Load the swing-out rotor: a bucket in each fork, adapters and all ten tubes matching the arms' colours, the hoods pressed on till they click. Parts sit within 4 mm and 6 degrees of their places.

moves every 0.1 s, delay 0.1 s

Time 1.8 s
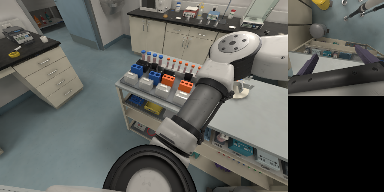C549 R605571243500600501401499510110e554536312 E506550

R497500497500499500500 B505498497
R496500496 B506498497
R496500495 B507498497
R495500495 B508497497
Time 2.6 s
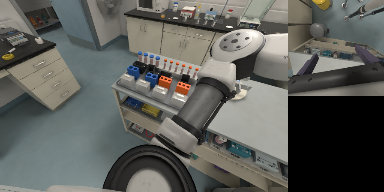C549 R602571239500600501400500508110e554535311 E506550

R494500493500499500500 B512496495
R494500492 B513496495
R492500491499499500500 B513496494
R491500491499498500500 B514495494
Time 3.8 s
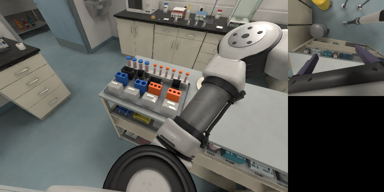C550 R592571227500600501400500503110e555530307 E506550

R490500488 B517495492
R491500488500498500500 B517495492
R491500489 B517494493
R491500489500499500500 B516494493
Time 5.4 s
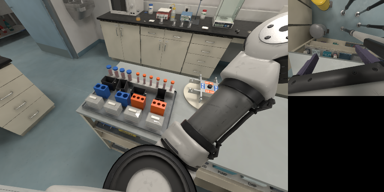C550 R578571209499600501400499494110e559523296 E506550

R495500492e505500494 B511496495
R496500493500499500500e504501495 B510497495
R495500493e504501495 B509497496
R495500494500499500500e504500496 B508497497
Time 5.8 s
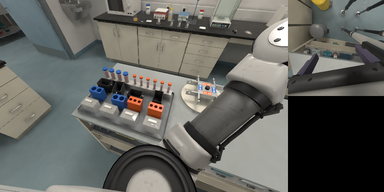C550 R575571205499600501400500493110e561523293 E506550

R497500495e503500496 B507498497
R498500495e503500496 B507498497
R497500495e502500497 B506498497
R497500496500499500500e502500498 B505498498
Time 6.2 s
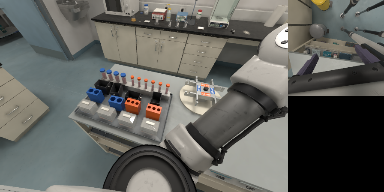C550 R574571203499600501400500492110e562523292 E506550

B503499498
R499500498 B503499499
R499500498
hold
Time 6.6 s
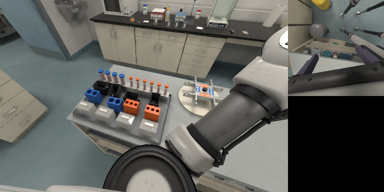C549 R573571202500600501400500491110e563523290 E506550

hold
hold
B501503492
B502508476
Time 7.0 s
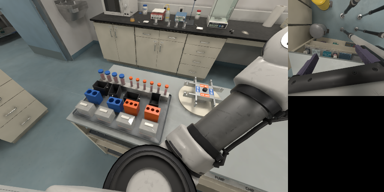C549 R573571201500600501400500491110e563523290 E506550

B503514459
B504518448
B505519445
B504517451
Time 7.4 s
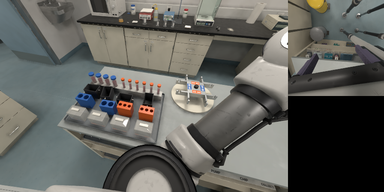C549 R573571201499600501400500491110e563523290 E506550

B503512465
B501505483
hold
hold
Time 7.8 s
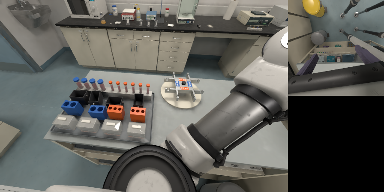C550 R573571201500600501400500491110e563523290 E506550

hold
hold
hold
B500496500
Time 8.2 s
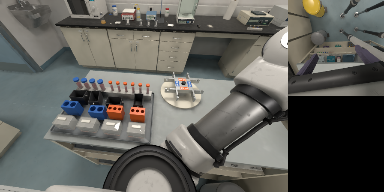C550 R573571201500600501400500491110e563523290 E506550

B500489500
B500485500
B500488500
hold
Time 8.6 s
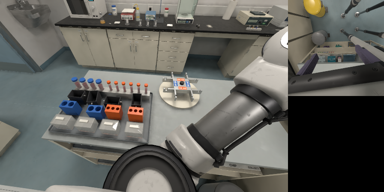C550 R573571201500600501400500491110e563523290 E506550

hold
hold
hold
hold
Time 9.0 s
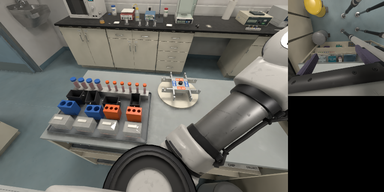C550 R573571201500600501400500491110e563523290 E506550

hold
hold
R500498500
R500491500e500491500
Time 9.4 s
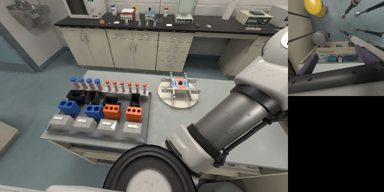C550 R573571201500600501400500491110e563523290 E506550

R500484500e500483500
R500482500e500480500
R500487500e500485500
R500493500
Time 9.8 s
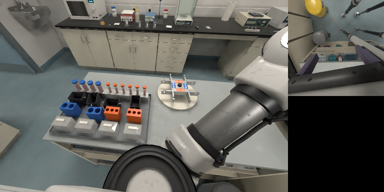C549 R573571201500600501400500491110e563523290 E506550

hold
hold
R499500500 B500499500
R496500500 B500496500
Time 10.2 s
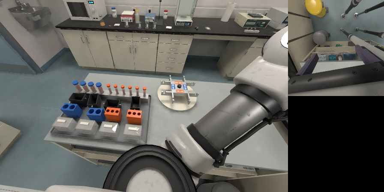C550 R573571201499600501400500491110e563523290 E506550

R492500501 B500493500
R491500501e500501502 B500490500
R490500501e501502502 B500489500
R492500501 B500490500
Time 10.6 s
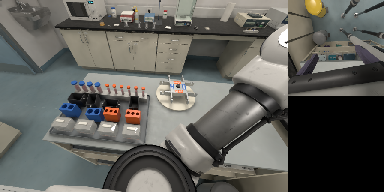C550 R570571202500600501400500491110e562523290 E506550

R495500501 B500494500
hold
hold
hold
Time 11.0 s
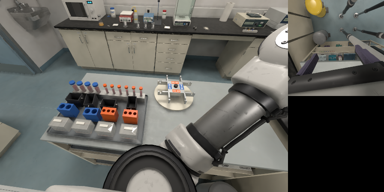C550 R568571202499600501400500491110e562523291 E506550

hold
hold
R508502515500500500468e508519512
R516505531e512538525
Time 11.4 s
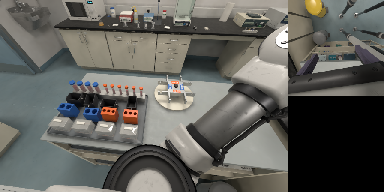C550 R568571202500600501400500491110e562523291 E506550

R523508542e504540533
R525508546500501500500
R525507548
R524508549
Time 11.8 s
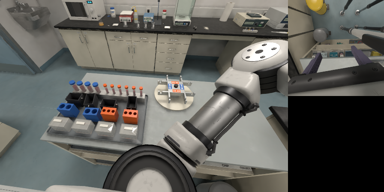C550 R576574218499600500400499492081e563538304 E506550

R522509551500501500500e473517533
R519508552e466510532
R514508553500501499500e461506530
R511508553e457501527
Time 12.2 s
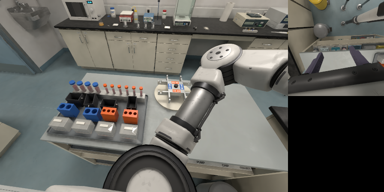C550 R585577239499600500400499493078e552546318 E506550

R506508554e454499524
R502507555e453498520
R498507554501501500500e453500518
R494507554e456504515
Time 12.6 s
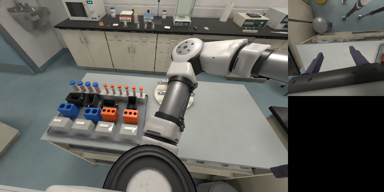C550 R588580262500600499400500494078e533547329 E506550

R490507553e452501512
R487507553e450502510
R483507552501501499500e449498505
R480508551e451503503
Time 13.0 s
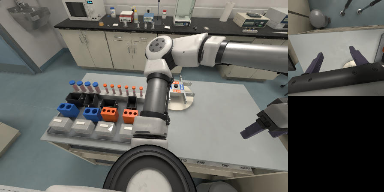C550 R584584285500600499400500495078e512548335 E506550

R476508549e454508502
R473507547e452502497
R469507545501501501500e452501494
R466507543e452499490
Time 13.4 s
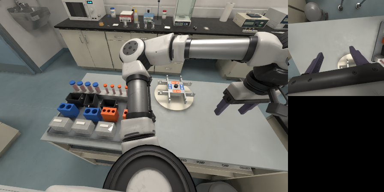C550 R574587306500600499400500496078e491549335 E506550

R463507540e452499487
R461507538500500500500e454505487
R459507536e455503483
R457507534501501500500e457499479
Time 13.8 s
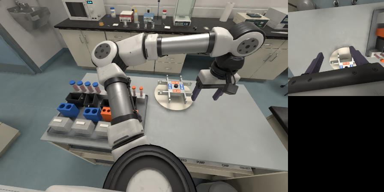C550 R559590323500600500400500497078e471551330 E506550

R455506530e458503478
R453507527e462509479
R451507525e461500472
R450507522500501500500e462499469
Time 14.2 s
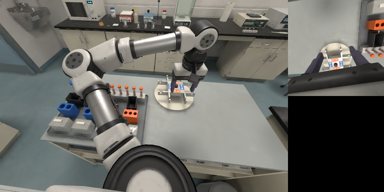C549 R542592335500600500400500498078e453552321 E506550

R448506517
R447507514e467512471
R446507512e469499464
R446507509500501501500e472495462
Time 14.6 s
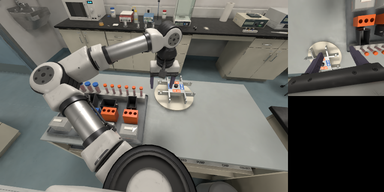C550 R518596344501600500400501499078e437555308 E506550

R446506507
R447507507
R448512508
R452517506
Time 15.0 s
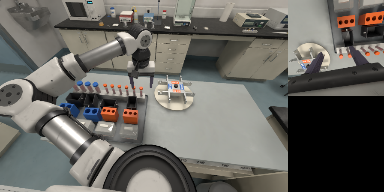C550 R495599348501600500400501500078e425557292 E506550

R465524504
R479529503501500501500
R490530502
R496527501
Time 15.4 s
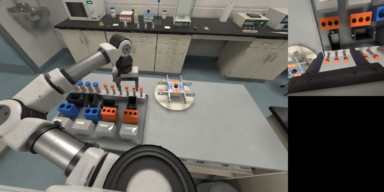C550 R480609350500600500400500500078e420564284 E506550

R499516500
hold
hold
hold
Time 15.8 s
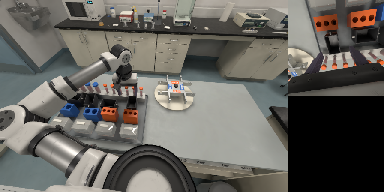C550 R478616350500600500400500500078e419568283 E506550

R506515502499502500500
R510530503
R510534503500502501500
R506528502
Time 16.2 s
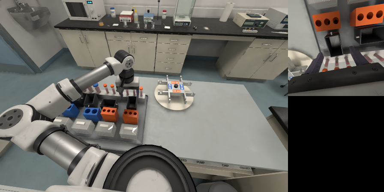C549 R481622351500600499400500502078e419571285 E506550

R503516501500501500500
hold
hold
hold
R500509499
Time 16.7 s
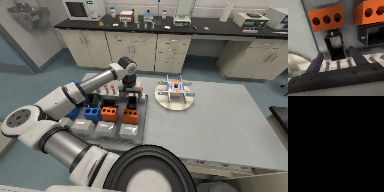C550 R482630351499600499400499504078e420574287 E506550

R499517499
R499519500
R500516500
R500510500
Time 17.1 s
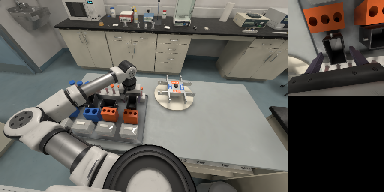C550 R482634351499600499400500504078e420577286 E506550

hold
hold
R500499500500499500460
R500500500500499500460
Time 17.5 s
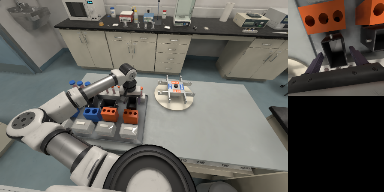C550 R482638351500600499400500504078e420578286 E506550

R500500500500500500460
R500500500500500500460
R500500500500500500460
R500500500500500500490
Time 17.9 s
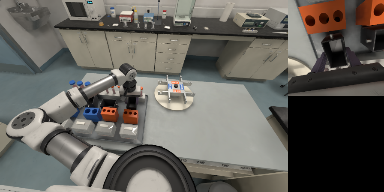C550 R482638351500600499400500503056e420578286 E506550

R500500500500500500490
R500500500500500500490
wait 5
R500486500
R501472500
R501463500
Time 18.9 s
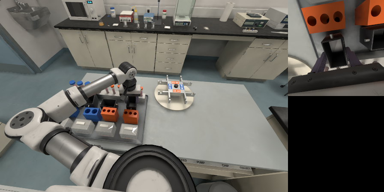C550 R482634351499600499400499503056e420577286 E506550

R501462500
R500462500
R500463500
R502463502
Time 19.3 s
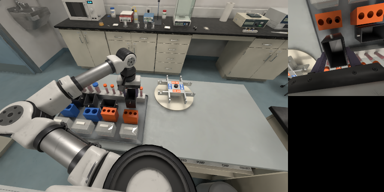C550 R482618351499600499400499503056e420569286 E506550

R505465504
R510470507500497499500
R515476511500493499500
R519483514499488499500
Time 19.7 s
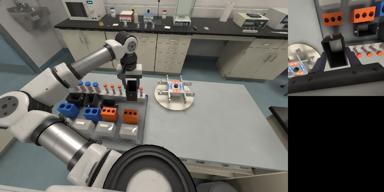C550 R484606353500600499400500501056e422561289 E506550

R523491517499484499500
R527497520499481499500
R530501522499481499500
R531503523499481499500
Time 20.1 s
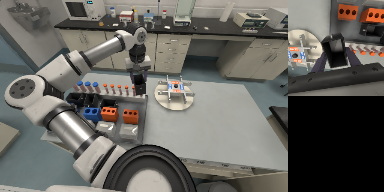C550 R496601361501600498403501475056e429557299 E506550

R531503523500481499500
R531503523500481499500
R531503523499481499500
R532503523499481499500
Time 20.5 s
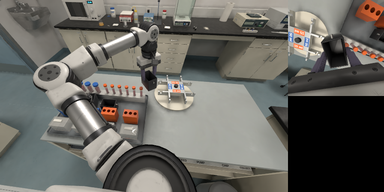C550 R509603371503600497414501449056e439555311 E506550

R532503523499481499500
R531503523500481499500
R531503523500481499500
R531503524499481499500
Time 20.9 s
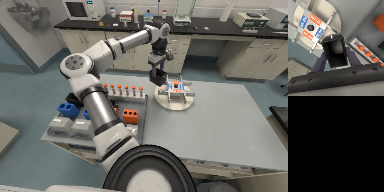C550 R522605381505600497432501427056e452554321 E506550

R531503524499482499500
R531504523500482499500
R531504523500481499500
R531503523499481499500
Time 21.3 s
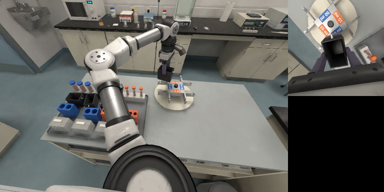C550 R536607391507600497455501411056e465555329 E506550

R531503524499481499500
R532503524500481499500
R530504522500482499500
R522508517500486499500
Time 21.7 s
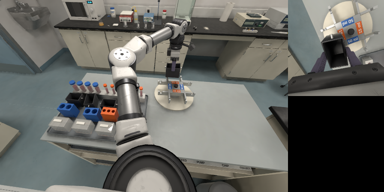C550 R548608400509600498479499402056e482557335 E506550

R513511511500491499500
R506508505
hold
hold
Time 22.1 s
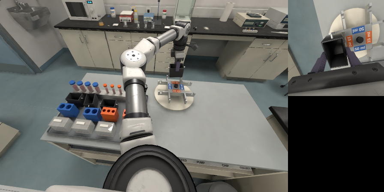C550 R555612406510600499493499400056e491559337 E506550

R499499500
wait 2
R499504501500499500500
R498508501
R499510501
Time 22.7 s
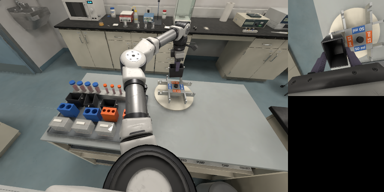C550 R554613406510600499494499400056e490560338 E506550

R499508500
R498506500
R497506500
R499506500
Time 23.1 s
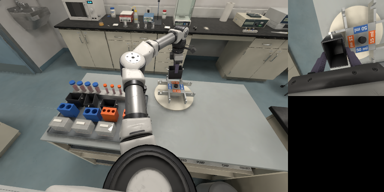C550 R554617406510600499494499400056e490562338 E506550

R501508500500500502500
R503516500500500507500
R505524499500500510500
R503529500500500507500
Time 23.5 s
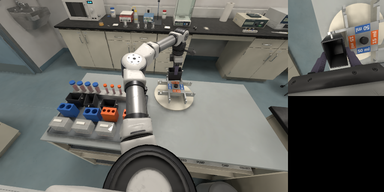C550 R554620406508600499494499400056e492563338 E506550

R501529500
R500524500
R500517499
R500508500
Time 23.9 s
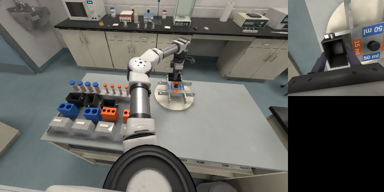C550 R555634406500600499494499400056e495569339 E506550

hold
hold
R500501499500500500510
hold
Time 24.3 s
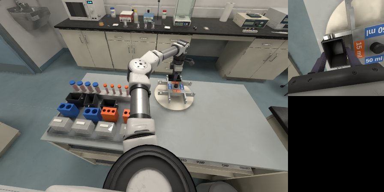C550 R555636406500600499494499400056e495570339 E506550

hold
R500501500
hold
hold
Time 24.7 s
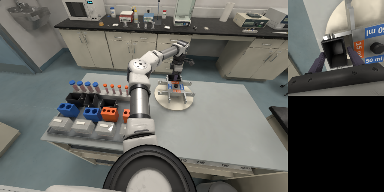C550 R555636406500600499494499400066e495570339 E506550

R500497500
R499486500
R497474499500499500506
R491469497
R484471494500497500500
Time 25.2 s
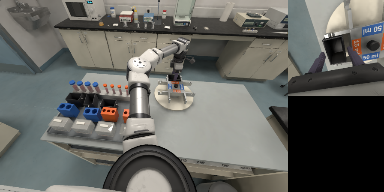C550 R554630406500600499494499400066e494567339 E506550

R474477491500491500500
R465484488500485501500
R456490485500482500500
R451496483500481500500
